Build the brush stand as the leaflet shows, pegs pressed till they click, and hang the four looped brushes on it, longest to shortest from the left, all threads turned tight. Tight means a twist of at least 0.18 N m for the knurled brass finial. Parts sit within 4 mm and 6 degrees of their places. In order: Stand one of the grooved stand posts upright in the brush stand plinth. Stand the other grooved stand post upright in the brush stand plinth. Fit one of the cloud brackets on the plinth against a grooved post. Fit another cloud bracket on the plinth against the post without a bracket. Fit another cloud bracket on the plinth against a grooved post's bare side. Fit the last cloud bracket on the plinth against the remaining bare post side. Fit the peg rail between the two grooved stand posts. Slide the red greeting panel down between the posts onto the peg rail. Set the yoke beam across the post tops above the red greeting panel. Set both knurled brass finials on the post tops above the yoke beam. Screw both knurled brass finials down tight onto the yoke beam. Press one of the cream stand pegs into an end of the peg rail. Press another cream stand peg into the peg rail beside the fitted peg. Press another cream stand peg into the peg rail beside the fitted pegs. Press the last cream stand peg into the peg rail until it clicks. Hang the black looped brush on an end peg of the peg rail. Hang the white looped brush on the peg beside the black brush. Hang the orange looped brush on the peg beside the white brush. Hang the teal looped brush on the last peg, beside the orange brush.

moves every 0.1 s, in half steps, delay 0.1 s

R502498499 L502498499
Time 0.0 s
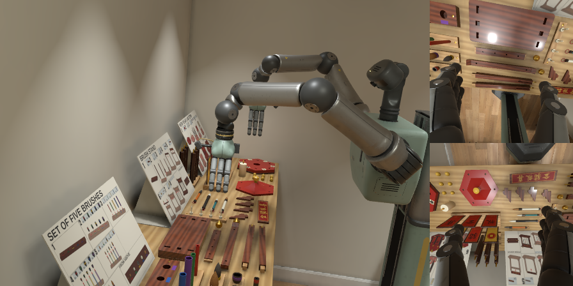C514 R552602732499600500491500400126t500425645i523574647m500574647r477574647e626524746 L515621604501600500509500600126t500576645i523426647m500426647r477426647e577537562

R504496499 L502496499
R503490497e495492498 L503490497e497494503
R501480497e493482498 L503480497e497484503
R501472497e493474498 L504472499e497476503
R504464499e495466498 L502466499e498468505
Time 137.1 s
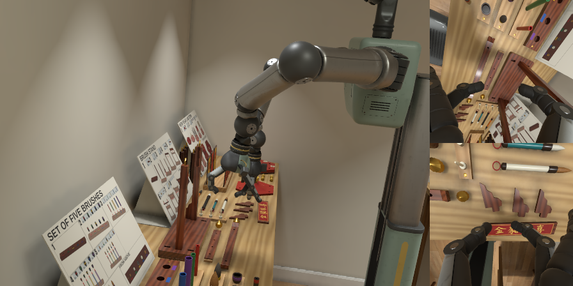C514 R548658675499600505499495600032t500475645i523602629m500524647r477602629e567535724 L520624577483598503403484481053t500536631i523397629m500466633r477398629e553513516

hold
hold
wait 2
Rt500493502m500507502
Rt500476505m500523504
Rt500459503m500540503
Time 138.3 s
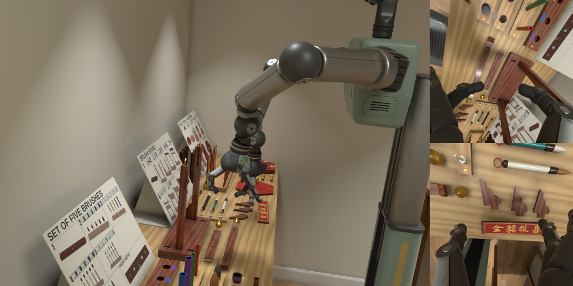C514 R548658676500600505496495600126t500427646i523602629m500572647r477602629e567535724 L520624577483598503403484481053t500536631i523397629m500466633r477398629e553513516

R500502494500498500500t500500499m500498500
R496508489500496500500t500504500m500494500
R497528493t500507500m500491500
R501548497t500510500m500490500
R503550501t500511500m500490500
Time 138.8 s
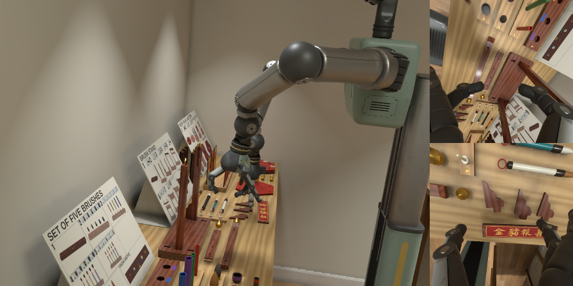C514 R547663674500600506494494600119t500431645i523602629m500566647r477602629e566537721 L520624577483598503403484481053t500536631i523397629m500466633r477398629e553513516

R502538499t500509499m500490499e507534491
R503520501t500507499m500490499e508524499
Rt500506499m500490499
Rt500506500m500490500
R502498499t500507500m500489497
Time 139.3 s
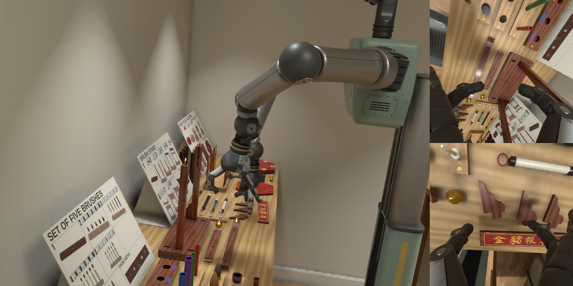C514 R547670674500600506494494600091t500442645i523602629m500551646r477602629e568544719 L520623577483598503403484481053t500536631i523397629m500466633r477398629e553513516

Rt500508500m500488492
Rt500509500m500488488
Rt500509498m500489487
R502498499t500509495m500490491
Rt500509492m500490495
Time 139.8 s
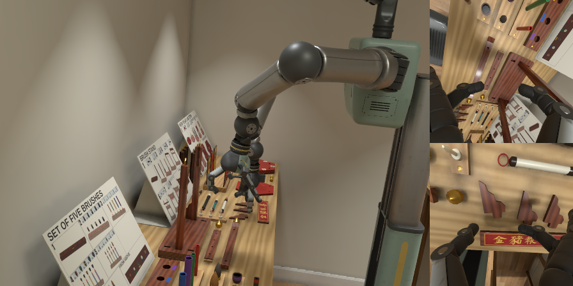C514 R547670674500600506494494600062t500453644i523602629m500533633r477602629e568544719 L520624577483598503403484481053t500536631i523397629m500466633r477398629e553513516

Rt500509490m500497499
Rt500509488m500496500
Rt500510491m500497500
Rt500509494
Rt500507498
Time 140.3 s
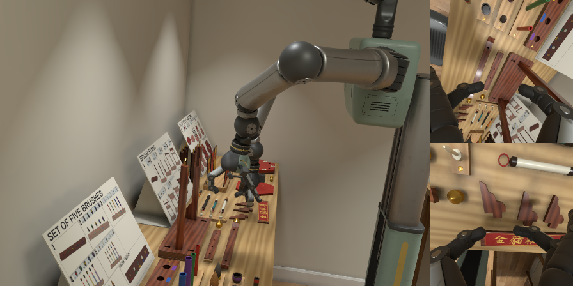C514 R547669674500600506494494600040t500468630i523602629m500525631r477602629e568544719 L520624577483598503403484481053t500536631i523397629m500466633r477398629e553513516

Rt500496504m500496499
Rt500503501m500499500
Rt500503500m500501500
Rm500502500
Rm500501500
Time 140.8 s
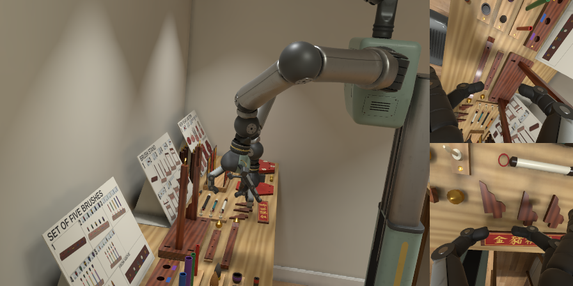C514 R547669674500600506494494600034t500472630i523602629m500523630r477602629e568544719 L520624577483598503403484481053t500536631i523397629m500466633r477398629e553513516

hold
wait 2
R503516501
R504532499
R504540499498502501500
R503538501
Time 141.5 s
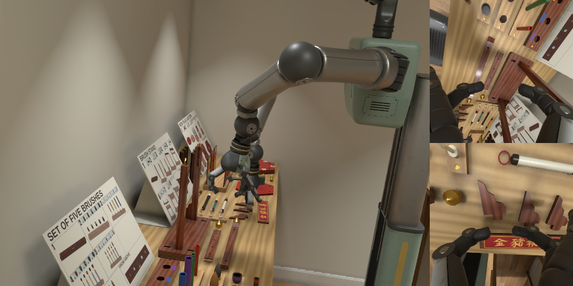C514 R547673673500600506494494600033t500474629i523602629m500524630r477602629e568547718 L520624577483598503403484481053t500536631i523397629m500466633r477398629e553513516

R501538502e510534488
R503536501e515540490
R503522501e511528496
hold
hold
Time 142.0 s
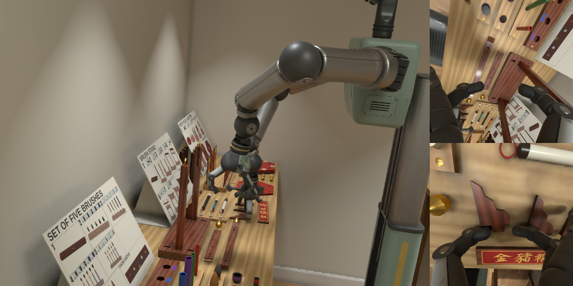C514 R547683673500600505495495600033t500474629i523602629m500524630r477602629e571555715 L520624577483598503403484481053t500536631i523397629m500466633r477398629e553513516

hold
hold
R503502501
R503506501
R503508501
R500508500
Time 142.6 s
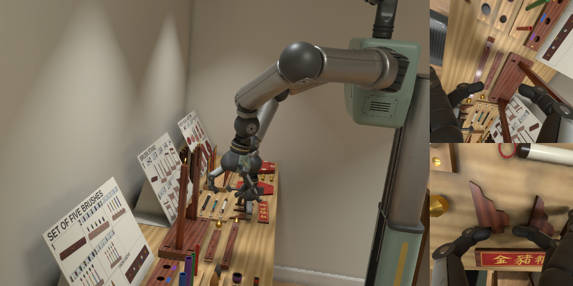C514 R547683674500600505495495600033t500474629i523602629m500524630r477602629e571555715 L520624577483598503403484481053t500536631i523397629m500466633r477398629e553513516

R503498501
hold
hold
hold
hold
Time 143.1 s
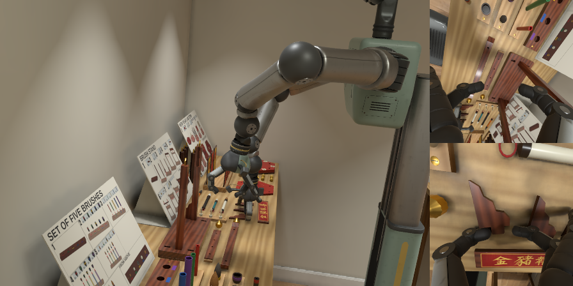C514 R547684674500600505495495600032t500475629i523602629m500524630r477602629e571556715 L520624577483598503403484481053t500536631i523397629m500466633r477398629e553513516

hold
R501500502m500499500
R501502502t500504500m500495500
hold
Rt500504500m500495500
Rt500503500m500495500
Rt500503500m500495500
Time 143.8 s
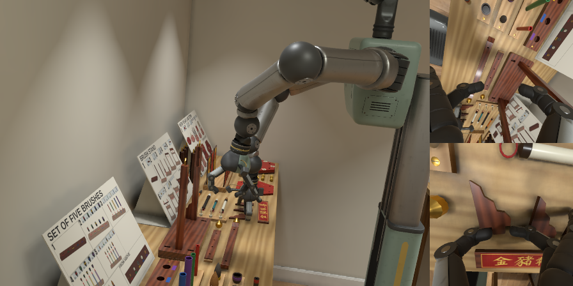C514 R547684673500600505495495600025t500477629i523602629m500520630r477602629e571556715 L520624577483598503403484481053t500536631i523397629m500466633r477398629e553513516

Rm500495500
Rt500503500m500495500
Rt500504500m500498500
Rt500501499i500500501m500497498r500500501
Rt500503498i500498502m500493496r500498502
Rt500505497i500494505m500489494r500494505
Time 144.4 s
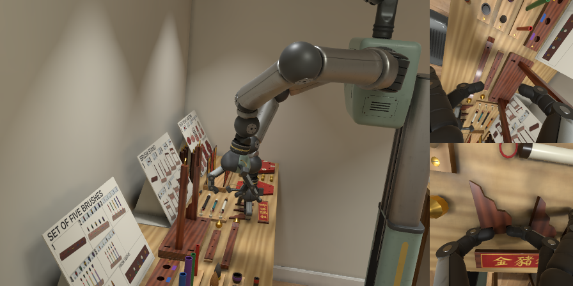C514 R547684673500600505495495600017t500480629i523603629m500515631r477603629e571556715 L520624577483598503403484481053t500536631i523397629m500466633r477398629e553513516

Ri500494505
Rt500507498i500494505m500489495r500494505
Ri500494505r500494505
R502492499i500493505r500494505
R502474499t500507497i500493505r500494505
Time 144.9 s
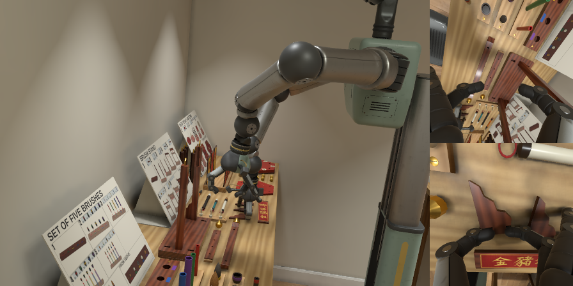C514 R547684674500600505495495600015t500481628i523596635m500513630r477598633e571556715 L520624577483598503403484481053t500536631i523397629m500466633r477398629e553513516

R503458501i500493504r500493505
R503452501i500493504r500493504
R503460501i500493504r500493504
R503478501i500493504r500494504
Ri500493503r500493504
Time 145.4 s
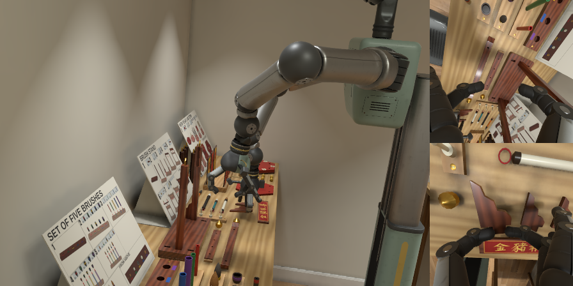C514 R547675674500600505495495600015t500481629i523585641m500513630r477587640e570550719 L520624577483598503403484481053t500536631i523397629m500466633r477398629e553513516

hold
Ri500496502r500498501
Rr500498501 Lt500501501m500499501
Lt500508507m500492507
Lt500521514m500478513
Lt500533513m500467512
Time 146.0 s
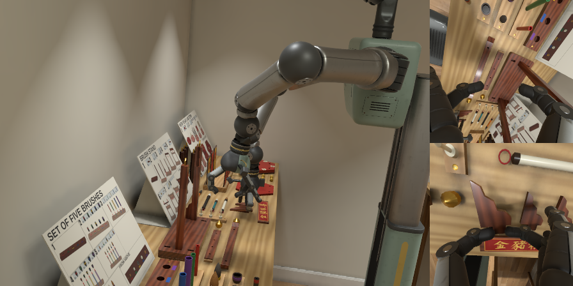C514 R547674674500600505495495600015t500481629i523578645m500513630r477581644e570550719 L520624577483598503403484481056t500538633i523397629m500464635r477398629e553513516

Lt500528508m500470507
hold
Lt500511499m500492500
hold
hold
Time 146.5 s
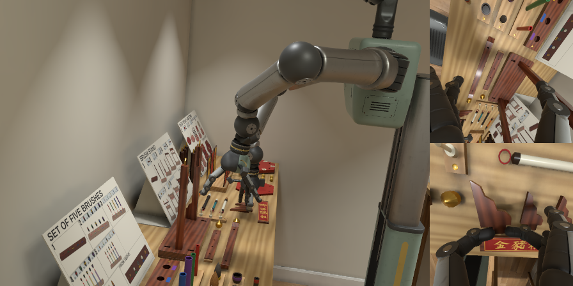C514 R547674673500600505495495600015t500481629i523577646m500513630r477580644e570550719 L520624577483598503403484481126t500572646i523397629m500427647r477398629e553513516

hold
R501494502499516498500 L513502518501512508500t500497500m500503500
R501488502496534495500 L527504537504524518500t500494500m500507500
R501482502493550492500 L540508555508536527500t500491500m500510500
R501478504489562489500 L547510568510544533500t500489499m500510499e510538486
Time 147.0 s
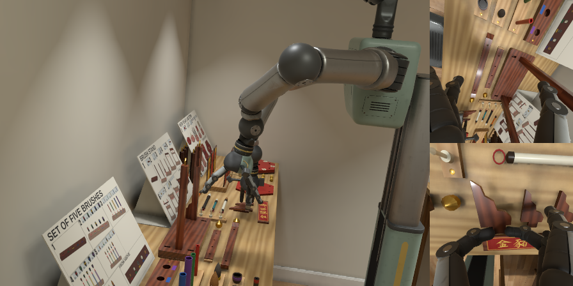C514 R547673673502600503508496600015t500481629i523577646m500513630r477580644e571550720 L522624581477597506403478489125t500572645i523397629m500429647r477398629e553514515

R501476502488568490500 L549512573509548535500t500490499m500510499e513554484
R501476502489570489500 L550512575509550535500t500492500m500510500
R501478502491566486500 L548512571511548534500t500494500m500511500
R501480502490564485500 L547512568510546533500t500495500m500512500
R501480502492562484500 L543510563510544533500t500494500m500512500
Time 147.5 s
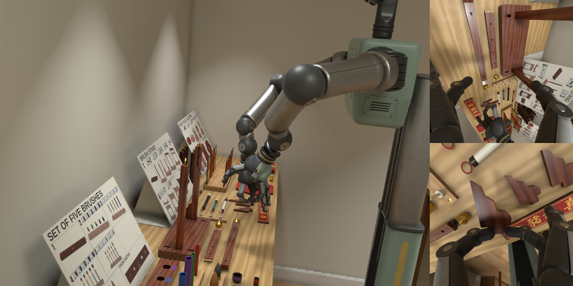C514 R547667674510599490564501577015t500481629i523577646m500513630r477580644e576551729 L534628601457585529418449526097t500560645i523397629m500445647r477398629e557527512

R499478503494560483500 L544510565510544533500t500493500m500512500
R501478504496562478500 L544512567511546534500t500492500m500511500e514572510
R501478502495564474500 L544512571512548536500t500491500m500512500e526584507
R501478502494564472500 L539512564511544534500t500491500m500512500e532580505
R501478502493564471500 L532508550511534528500t500491500m500512500e527560505
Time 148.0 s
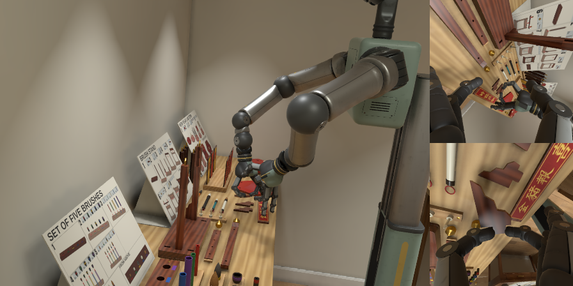C514 R547662674518595475595489528015t500481629i523577646m500513630r477580644e581553734 L545630619451568555453427549071t500551645i523397629m500462647r477398629e561545512

R501478502495562470500 L520504531507522519500t500491500m500505500e516534503
R501478504498562467500 L510500515t500491500m500505500e505514502
R501478502500560466500 Lt500491500m500504500e502502499
R501478502500560461500 Lt500490500
R501478502500558460500 Lt500488499
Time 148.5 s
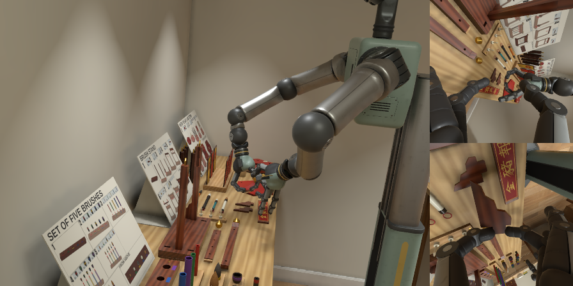C514 R547656674525588459588461471015t500481629i523577646m500513630r477580644e584556736 L549631627453559566472419552049t500539645i523397629m500473647r477398629e566554513

R500478500501556457500e489500489 Lt500498499m500504499
R502478499502556454500e486492490 Lt500495498i500502502m500510497r500503503
R503478501502554454500e487490494 Lt500498500i500500499m500499500r500499500
R501478502504552454500e489488493 Lt500499500m500499500
R503478501506552453500e485486495 Lt500495500i500501500m500503500r500501500
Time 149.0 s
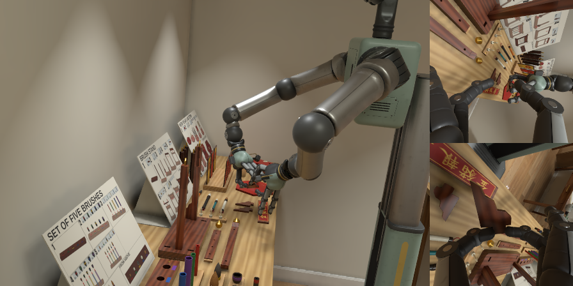C514 R547650674533576444540435435015t500481629i523577646m500513630r477580644e583555735 L549631627453558566472419552033t500531644i523398630m500480645r477398630e566554513

R503478501507550450500e484486491 Lt500499501i500498498m500497501r500500499
R503478503510548447500e480488486 Lm500498501
R502478499510544447500e477486483 Lt500498500i500493494m500495501r500496496
R500476500509544445500e476486481 Lt500498500i500496496r500496496
R500480494509542445500e478494476 Li500496496m500499500
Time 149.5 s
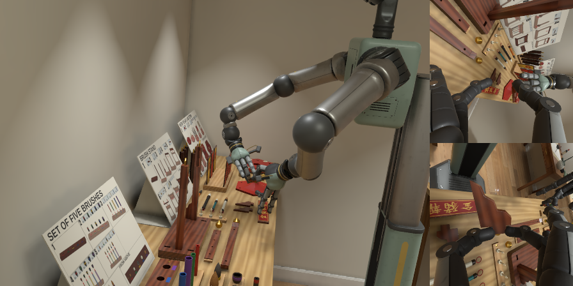C514 R547644674538564433475438426015t500481629i523577646m500513630r477580644e580552733 L549631627453558566472419552035t500529645i523401632m500476647r477402633e566554513

R497484482509542445500e481506473
R487496454508536452500e475512456 Li500496496
R473512418506526466500e464526428 Li500496496r500496496
R463524392504514481500e458532400
R461530384e460528383
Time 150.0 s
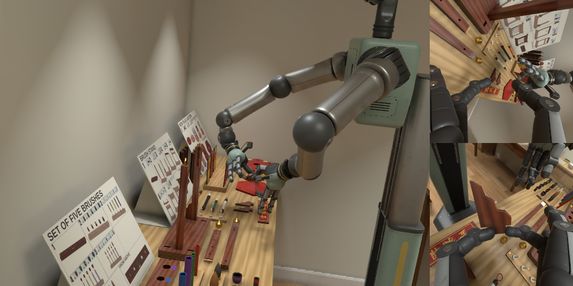C514 R543642664539553425429466439015t500481629i523577646m500513630r477580644e574554723 L549631627453559566472419552034t500527645i523400632m500475647r477402633e566554513

R466526399e468520386
R475522424e478516403 Lr500496496
R487514454e488510434
R496504484e496504472 Lr500494494
R502498499500500500500e499500492
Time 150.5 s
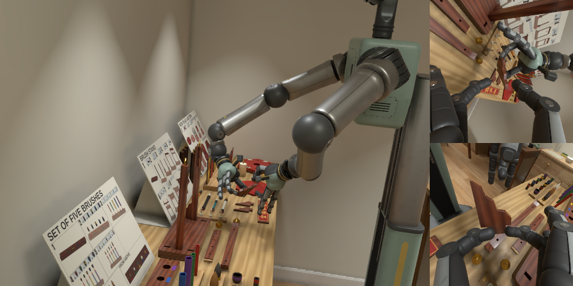C514 R535649640539552424426468440015t500481629i523577646m500513630r477580644e567559698 L549631627453558566472419552034t500527645i523401632m500475647r477402633e566554513

R503498503500500500500e499500498
Re499500498 Lr500496496
hold
hold
L503498501499502498500i500497497
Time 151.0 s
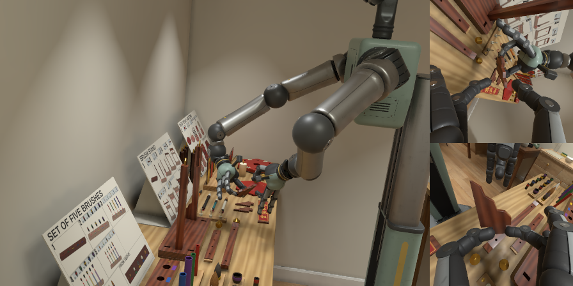C514 R534649640539552424426468440015t500481629i523577646m500513630r477580644e567559697 L549631627453558566472419552034t500527645i523401632m500475647r477401633e566554513

L499500509492502495500t500499500m500502500
L494498517481500490500t500495499i500498498m500508498r500497497
L490496525474500487500t500499500i500496497m500501500r500496496e440458546
L488496526471500485500t500495499i500497498m500507498r500497497e432450562
L488498526469498486500t500500501i500496496m500498501r500493494
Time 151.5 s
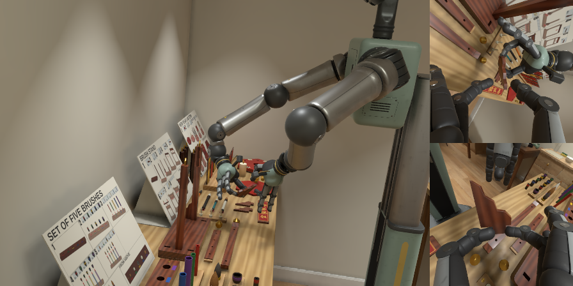C514 R534649640539552424426468440015t500481629i523577646m500513630r477580644e567559697 L548632630458568559467427560027t500524645i523401633m500479646r477402633e559549518

L487502526468498484500i500498498m500498501
L486504525470498483500t500501500r500496496
L486506520479498489500t500501500i500496496
L492512514487500494500
L498514505495500498500i500496497r500499499
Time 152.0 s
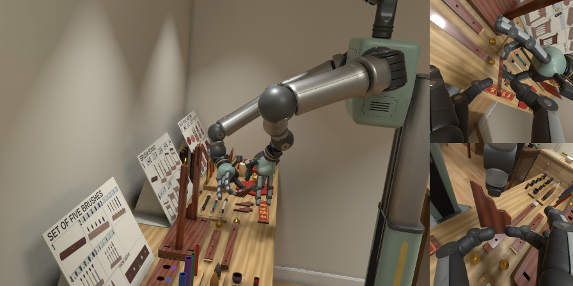C514 R534649640539552424426468440015t500481629i523577646m500513630r477580644e567559697 L544633636467585540459448575029t500524645i523400631m500478647r477398630e545542538

Li500498498
Li500498498
hold
hold
hold
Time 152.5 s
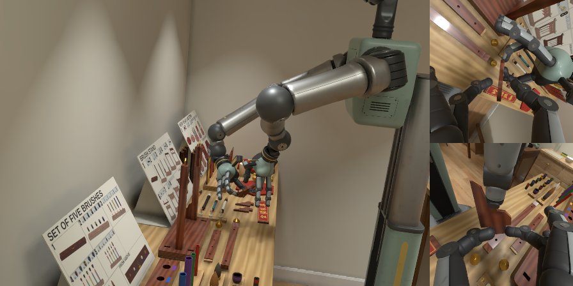C514 R534649640539552424426468440015t500481629i523577646m500513630r477580644e567559697 L543635636468587538458451576029t500525645i523398629m500477647r477397629e544543540

L503498501
L503498503
hold
hold
L496510501500502500500
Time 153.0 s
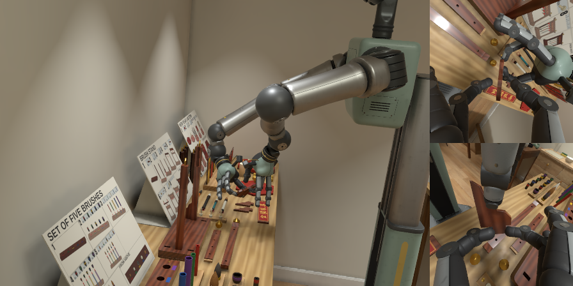C514 R534649640539552424426468440015t500481629i523577646m500513630r477580644e567559697 L543635637468587538458451576029t500525645i523397629m500477647r477397629e544543540

L489522504
L488530507500502500500
L493526509
L497514508
L501504504
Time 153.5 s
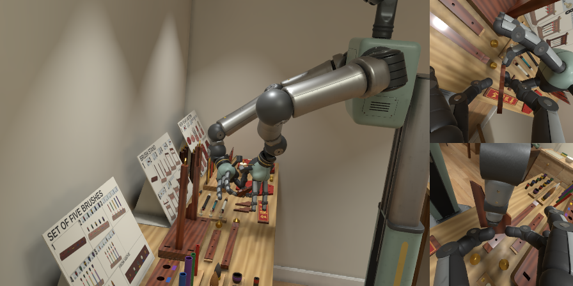C514 R534649640539552424426468440015t500481629i523577646m500513630r477580644e567559697 L541640638469587539459451577029t500525645i523397629m500477647r477397629e545545542

hold
Lt500498500m500502500
Lt500495500m500505500
hold
Lt500495500m500505500
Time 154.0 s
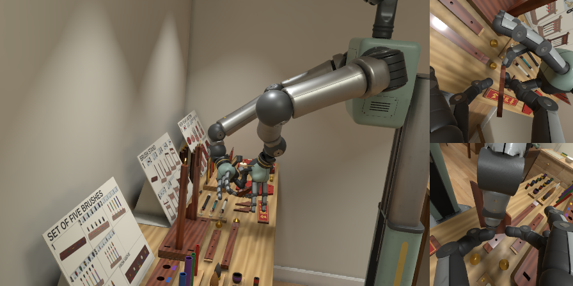C514 R534649640539552424426468440015t500481629i523577646m500513630r477580644e567559697 L541641639469587539459451577027t500523645i523397629m500479647r477397629e545546542

Lt500495500m500505500
Lt500495500m500505500
Lt500495500m500505500
Rt500507496m500490496 Lt500495500m500506500
Lt500495500m500506500
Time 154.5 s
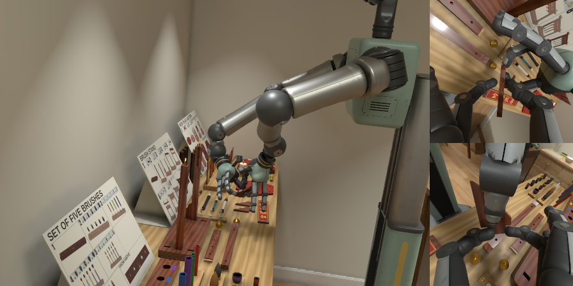C514 R534649640539552424426468440015t500481629i523577646m500513630r477580644e567559697 L541641639469587539459451577013t500516645i523397629m500486647r477397629e545546542

Lt500495500m500506500
Lt500495500m500506500
Lt500491496i500502502m500515493r500503502
Lt500482490i500506505m500529482r500505504
Lt500475485m500538472r500506505
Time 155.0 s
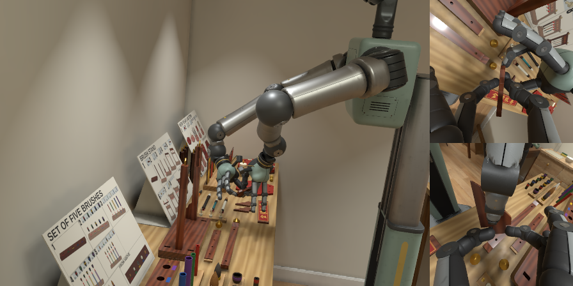C514 R534649640539552424426468440015t500481628i523577646m500513631r477580644e567559697 L541641639469587539459451577004t500512646i523398629m500491648r477398629e545546542

Lt500475485i500506505r500506505
Lt500474485i500506505m500537473r500506505
Li500506505m500537474r500507505
Li500507505r500507504
Lr500507504
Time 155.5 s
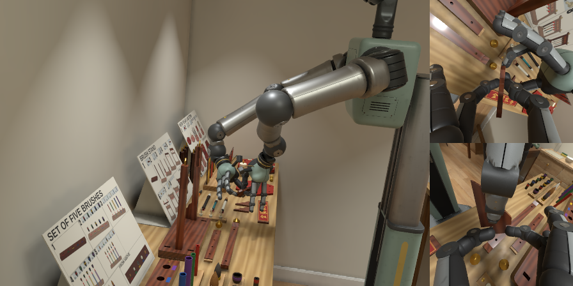C514 R534649640539552424426468440015t500481628i523577646m500513631r477580644e567559697 L541641639469587539459451577001t500511644i523406636m500492646r477406636e545546542

Rt500505498m500492496 Lr500507504
Rt500502499m500497499 Li500503502r500506503
Rt500499500m500500501 Lt500475486i500504502r500505503
Rm500501500 Lr500505503
Rt500499500
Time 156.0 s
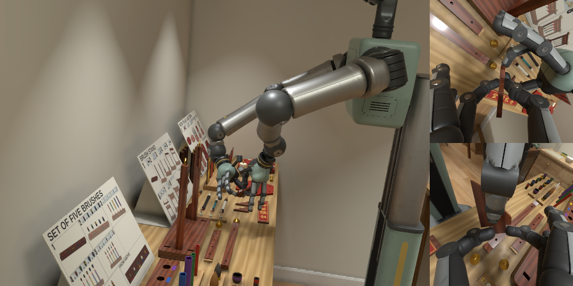C514 R534649640539552424426468440016t500481628i523577646m500514632r477580644e567559697 L541641639469587539459451577001t500511644i523413641m500492646r477416641e545546542

Rt500499500m500501499 Li500503502r500505503
Rt500496500m500503499 Li500504502
Rt500492500i500508496m500509499r500507496
Rt500489500i500514492m500511499r500513492 Li500501500
Rt500494501i500514492m500508500r500514492 Li500502500
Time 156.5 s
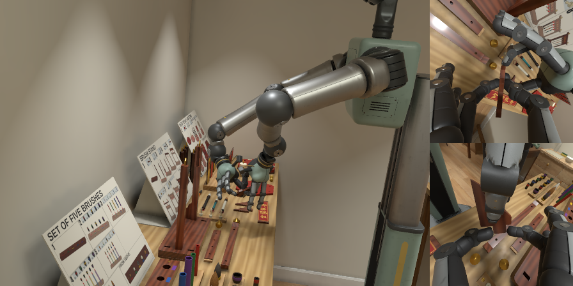C514 R534649640539552424426468440023t500477628i523578645m500517631r477581644e567559697 L541641639469587539459451577001t500511644i523418644m500492646r477422645e545546542

Rt500498501i500513491r500513491
Rt500502500i500512491m500501500r500511492 Li500504501
R505496502t500502500i500510492r500508493
R497488516
R489476532i500504497
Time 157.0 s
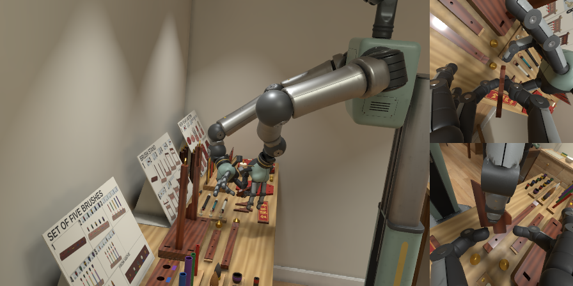C514 R534649640539552424426468440035t500473628i523598633m500525631r477600632e567559697 L541641639469587539459451577001t500511644i523422645m500492646r477422645e545546542

R482462548501500502500
R481450558500498506500i500502499r500501499 L504496499
R494436562501490521500 L515482494496506495500
R510420565503480535500 L530466489490512491500
R523418562507470547500 L545448483484516487500e480452516
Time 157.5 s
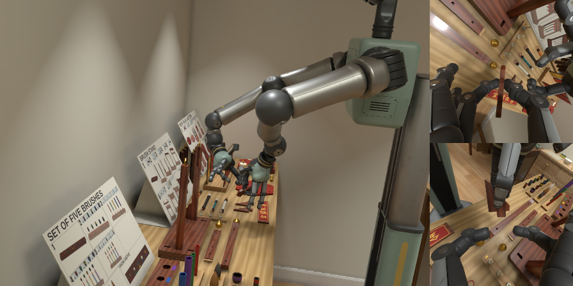C514 R529639653538555426430464438035t500473629i523603629m500525631r477602629e566551709 L542640638470587539460452578001t500511644i523423645m500492646r477422645e545545542

R534428556509464552500 L557438481482520486500e476442522
R536448550513458551500 L561430475480524482500e478436521
R535472549516454547500 L561430470478524481500e480438527
R532488546519452544500 L559432469478524483500e482434530
R533494547521450543500 L559432469478524483500e485438529
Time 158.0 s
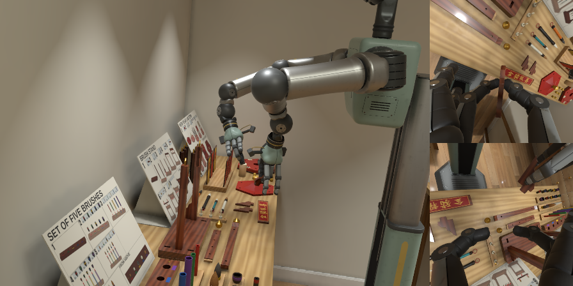C514 R536624669530577444476449417035t500473629i523603629m500525631r477602629e577535738 L556624632490595528470470591001t500511644i523423645m500492646r477422645e540531546

R533496547523452543500 L551442476481518484500e490452525
R534496549521452543500 L540456483486514486500e496462523
R535498549521452543500 L526476490491510493500e496480512
R535498549523452543500 Le498492505
R534496549524450540500
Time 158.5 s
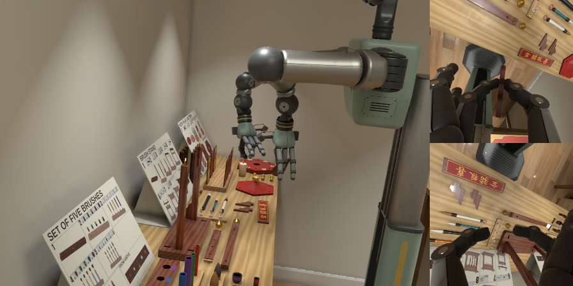C514 R544624683514595471535468412035t500473629i523603629m500525631r477602629e585525749 L568611626505599515483486598001t500511644i523423645m500492646r477422645e537519552

R534498549523448538500
R534498549525446533500 L501498497
R534498549530448527500
R529500543529456519500
R523500532523466515500
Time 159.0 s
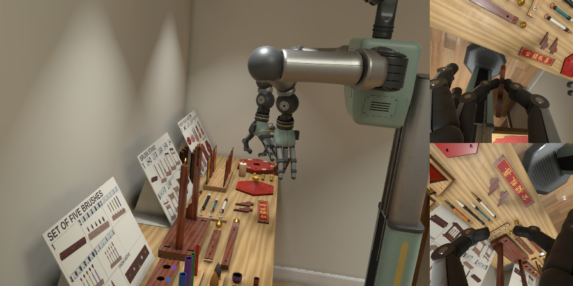C514 R552623698489599495578505437035t500473629i523603629m500525631r477602629e597521758 L568611626505599514483487598001t500511644i523423645m500492646r477422645e537518552

R513498517514480508500
hold
hold
L501498497
hold
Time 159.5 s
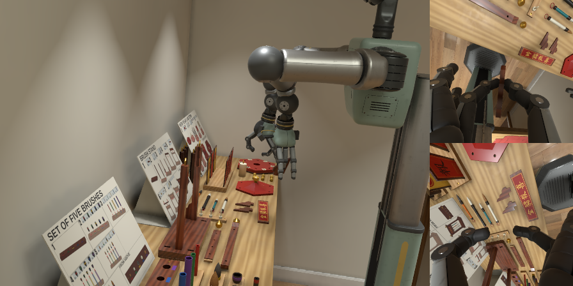C514 R555624703483598503586517453035t500473629i523603629m500525631r477602629e599520759 L568611626505599514483487598001t500511644i523423645m500492646r477422645e537518552

R503498497
L503498497
R503498497
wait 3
B504503500
B513508500
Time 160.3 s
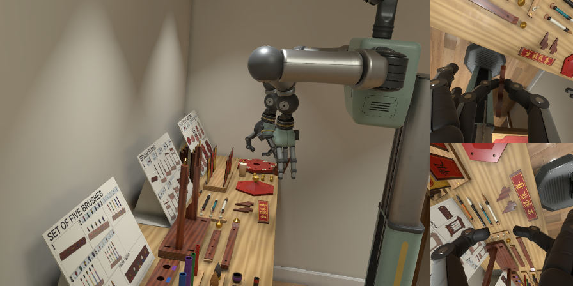C514 R555624703483598503586517452035t500473629i523603629m500525631r477602629e599520759 L568611626505599514483487598001t500511644i523423645m500492646r477422645e537518552

B523515500
B531521501
B538527501
B545531501
B550533501
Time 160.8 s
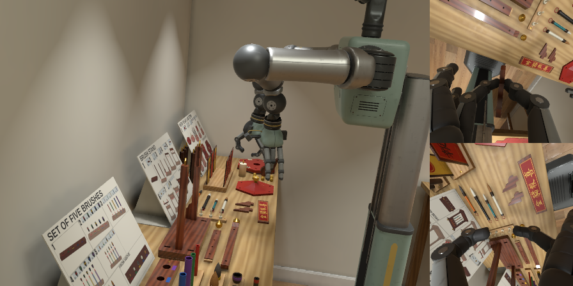C514 R540624696483598503586517452035t500473629i523603629m500525631r477602629e583520752 L554611619505599514483487598001t500511644i523423645m500492646r477422645e523518544

R504498499 B551534501
B551535500
B548533500
B545530501
B540526501
